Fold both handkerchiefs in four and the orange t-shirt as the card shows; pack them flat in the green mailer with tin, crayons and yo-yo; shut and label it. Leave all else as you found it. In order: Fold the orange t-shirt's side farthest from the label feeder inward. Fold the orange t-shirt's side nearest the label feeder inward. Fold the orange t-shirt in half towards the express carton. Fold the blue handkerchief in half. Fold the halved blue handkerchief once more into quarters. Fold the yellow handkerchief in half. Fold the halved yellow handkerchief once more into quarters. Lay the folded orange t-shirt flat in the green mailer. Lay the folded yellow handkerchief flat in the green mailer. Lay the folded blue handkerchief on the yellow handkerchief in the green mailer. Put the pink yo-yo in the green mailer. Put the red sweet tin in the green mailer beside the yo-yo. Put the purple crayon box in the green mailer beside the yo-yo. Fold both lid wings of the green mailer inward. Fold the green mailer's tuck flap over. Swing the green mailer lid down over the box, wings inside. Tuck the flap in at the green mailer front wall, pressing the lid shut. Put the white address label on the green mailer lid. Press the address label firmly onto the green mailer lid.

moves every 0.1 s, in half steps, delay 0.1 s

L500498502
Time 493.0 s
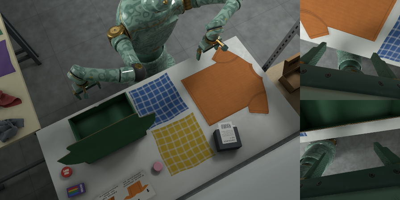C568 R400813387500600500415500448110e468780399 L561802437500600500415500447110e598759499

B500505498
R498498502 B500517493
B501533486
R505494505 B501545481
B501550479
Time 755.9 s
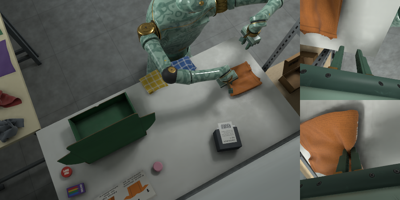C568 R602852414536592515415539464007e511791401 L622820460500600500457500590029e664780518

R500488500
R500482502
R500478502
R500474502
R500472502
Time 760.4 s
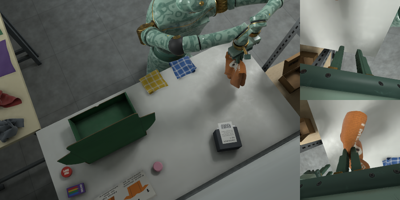C568 R601795420520598491412514455007e519755421 L622820460500600500457500590029e664780518

hold
hold
R485488497494490503500
R472480489489478504500
R465478488489474504500
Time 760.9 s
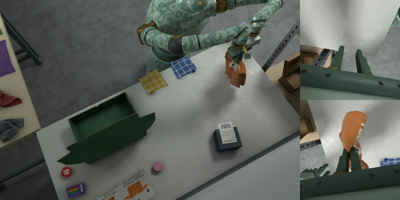C568 R599794419520597489414512450006e519755421 L622820460500600500457500590029e664780518

R467480488489476506500
R467480488487476506500
R467480488487476506500
R467480488489474506500
R467482488489474504500
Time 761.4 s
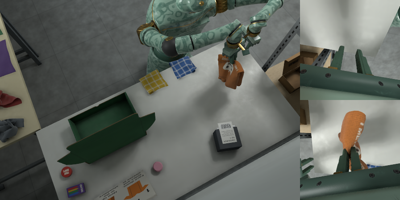C568 R590788415519597483428501430006e511753418 L622820460500600500457500590029e664780518

R467482488489476504500
R467484488489476506500
R467484488487476506500
R467486486487476506500
R467488486489474508500
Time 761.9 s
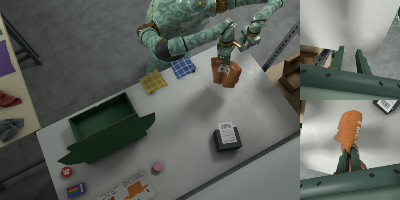C568 R581784411520595476447490416006e503752414 L622820460500600500457500590029e664780518

R467488488492474510500
R467488488492476510500
R467488486492476510500
R467488486492474510500
R467488486490474510500
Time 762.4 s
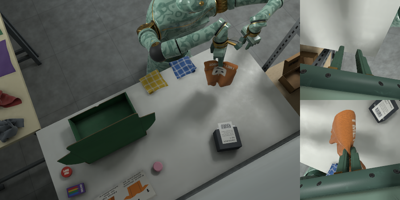C568 R573781407519594473470479407006e496753411 L622820460500600500457500590029e664780518

R467490486490474510500
R467490486492474510500
R467490486492476510500
R467490486490476510500
R467490486490474510500
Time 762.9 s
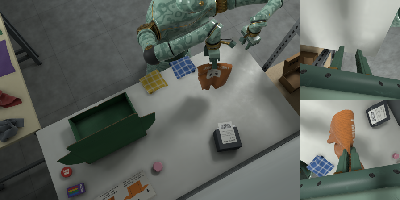C568 R564779403518593469496469405006e489754409 L622820460500600500457500590029e664780518

R467492486492474510500e475516486
R467492486492476510500e475518486
R467492486492476510500e472512491
R467494486492474510500e469506496
R467494486490474510500e463502499
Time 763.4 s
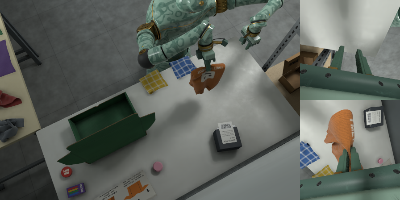C568 R555777398518592465522462410006e482758406 L622820460500600500457500590029e663780518

R465494486490476510500
R467494486492478510500
R480498491495486505500
hold
hold
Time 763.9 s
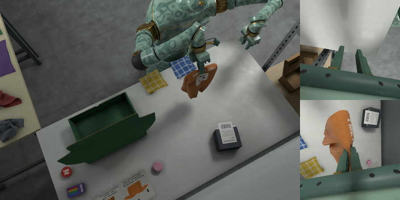C568 R547776395519591462540458419006e475760405 L622820460500600500457500590029e664780518

hold
hold
hold
hold
B500499500
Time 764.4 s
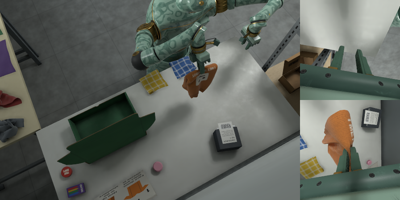C568 R548776395519591462540458419006e475760405 L622820460500600500457500590029e663780518

R500498502500498500500 B499494500
B498488501
B498482501
B497475501
B496469501
